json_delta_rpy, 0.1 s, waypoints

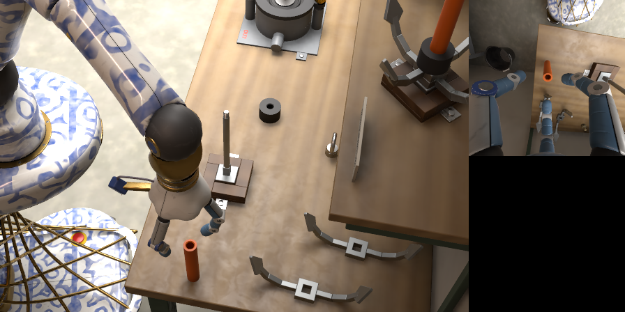R 381 -319 183, -1 1 -100, 66 75 0, 63, tips 0 -47 147, 31 18 147, -31 18 147. Base. Camera 391 -860 1127, 8 58 -81, 99 -13 0

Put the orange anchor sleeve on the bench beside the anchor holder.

{"arm": {"position": {"x": 12.5, "y": -3.4, "z": -21.7}, "rotation": {"roll": 0.0, "pitch": -0.5, "yaw": -4.0}, "grip": 0.32, "thumb": {"thumb_x": 0.0, "thumb_y": 15.1, "thumb_z": 0.0}, "index": {"index_x": -5.0, "index_y": -3.0, "index_z": 0.0}, "middle": {"middle_x": 5.0, "middle_y": -3.0, "middle_z": 0.0}}}
